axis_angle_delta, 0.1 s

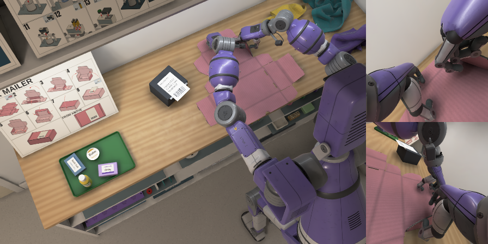R 684 -83 35, 5 7 -100, 57 82 8, 25, tips 17 21 105, 16 78 108, 6 44 74, -11 40 66. L 745 24 -1, 0 0 -100, -97 23 1, 30, tips 16 -16 107, 16 -77 107, 6 -44 74, -10 -40 67. Base. Camera 43 575 1367, 32 -18 -93, -47 -89 1

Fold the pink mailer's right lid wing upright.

right position: 2.4 1.2 -0.6; rotation: 0.85 -0.53 0.00 4.7; gripper: 2.6; thumb: -0.1 -0.2 0.0; index: 0.0 0.0 0.0; middle: 0.0 0.0 0.0; ring: 0.0 0.0 0.0
left position: -0.1 0.2 -1.5; rotation: 0.31 0.93 0.19 1.0; gripper: 3.3; thumb: 0.3 0.2 0.0; index: -0.1 -0.3 0.3; middle: 0.0 0.0 0.0; ring: 0.0 0.0 0.0
base: 0.0 0.0 0.0
